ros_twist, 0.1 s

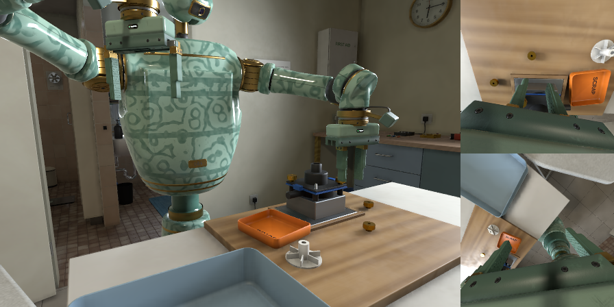R 413 -190 337, 0 0 -100, -64 -77 0, 110. L 498 254 143, 1 0 -100, -17 -99 0, 36. Base. Camera 946 -285 309, -88 44 -17, 45 89 -2

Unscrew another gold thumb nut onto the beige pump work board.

right_twist: {linear: {x: 0.000, y: 0.000, z: 0.000}, angular: {x: 0.00, y: 0.00, z: 0.00}}
right_gripper: {position: 0.110}
left_twist: {linear: {x: -0.196, y: -0.078, z: 0.119}, angular: {x: -0.02, y: 0.01, z: -0.75}}
left_gripper: {position: 0.036}
cmd_vel: {linear: {x: 0.000, y: 0.000}, angular: {z: 0.00}}
